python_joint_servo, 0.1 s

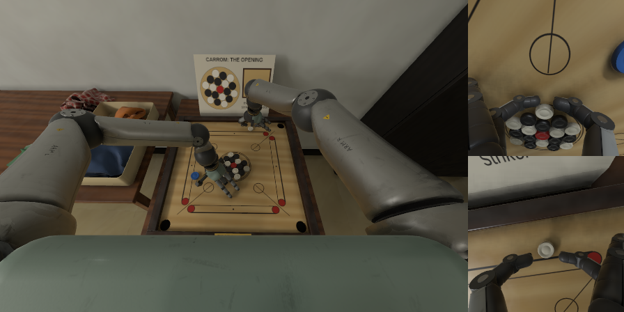R joints 84 -4 -129 33 -51 15 -125, 748 -95 28, 26 -2 -96, -10 -100 0, 37, tips 0 -28 129, 23 101 130, 0 26 130, -23 103 129. L joints 76 28 -105 107 -64 -21 29, 438 71 1, 7 -12 -99, 72 70 -3, 18, tips 0 19 129, 23 -103 129, 0 -16 131, -23 -102 130. Torso joints 719. Base. Head 0 57. Camera 126 1 682, 54 0 -84, 0 -100 0
right.servo_j([1.466, -0.063, -2.249, 0.574, -0.895, 0.266, -2.181])
right.gripper.move(0.037)
right.move_thumb(0.000, -0.028, 0.129)
right.move_index(0.023, 0.101, 0.130)
right.move_middle(0.000, 0.026, 0.130)
right.move_ring(-0.023, 0.103, 0.129)
left.servo_j([1.325, 0.496, -1.838, 1.870, -1.123, -0.360, 0.509])
left.gripper.move(0.018)
left.move_thumb(0.000, 0.019, 0.129)
left.move_index(0.023, -0.103, 0.129)
left.move_middle(0.000, -0.016, 0.131)
left.move_ring(-0.023, -0.102, 0.130)
torso.move(0.719)
base.move(0.000, 0.000, 0.000)
head.move(0.000, 0.995)

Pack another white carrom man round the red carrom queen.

right.servo_j([1.457, -0.073, -2.257, 0.553, -0.888, 0.269, -2.183])
right.move_index(0.023, 0.102, 0.129)
right.move_middle(0.000, 0.027, 0.130)
left.servo_j([1.326, 0.478, -1.833, 1.847, -1.125, -0.351, 0.505])
left.gripper.move(0.016)
left.move_thumb(0.000, 0.020, 0.129)
left.move_middle(0.000, -0.014, 0.130)
left.move_ring(-0.023, -0.103, 0.129)
